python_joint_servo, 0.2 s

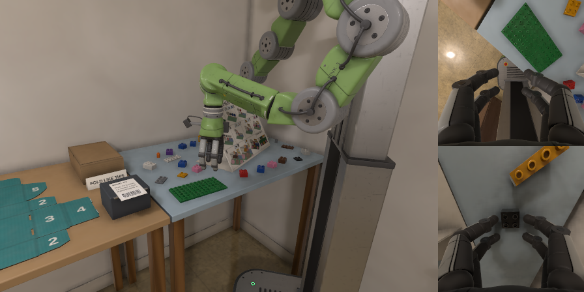R joints 49 36 3 36 154 88 132, 418 -591 25, 1 0 -100, 89 -45 1, 41, tips 18 -29 146, 18 29 146, -18 29 146, -18 -29 146. L joints -29 -44 57 91 134 129 -108, 309 72 144, 0 0 -100, 0 -100 0, 42, tips 18 29 147, 18 -29 147, -18 -29 147, -18 29 147. Torso joints 833. Base. Camera 145 805 467, 18 -92 -34, -98 -20 3
right.servo_j([0.863, 0.623, 0.055, 0.622, 2.695, 1.539, 2.295])
right.gripper.move(0.041)
right.move_thumb(0.018, -0.029, 0.146)
right.move_index(0.018, 0.029, 0.146)
right.move_middle(-0.018, 0.029, 0.146)
right.move_ring(-0.018, -0.029, 0.146)
left.servo_j([-0.500, -0.776, 0.990, 1.580, 2.334, 2.250, -1.879])
left.gripper.move(0.042)
left.move_thumb(0.018, 0.029, 0.147)
left.move_index(0.018, -0.029, 0.147)
left.move_middle(-0.018, -0.029, 0.147)
left.move_ring(-0.018, 0.029, 0.147)
torso.move(0.833)
base.move(0.000, 0.000, 0.000)

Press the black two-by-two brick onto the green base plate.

right.servo_j([0.861, 0.634, 0.043, 0.609, 2.694, 1.521, 2.307])
right.gripper.move(0.033)
right.move_thumb(0.018, -0.024, 0.146)
right.move_index(0.018, 0.025, 0.146)
right.move_middle(-0.018, 0.025, 0.146)
right.move_ring(-0.018, -0.025, 0.146)
left.gripper.move(0.041)
left.move_index(0.018, -0.028, 0.147)
left.move_middle(-0.018, -0.028, 0.147)
left.move_ring(-0.018, 0.028, 0.147)
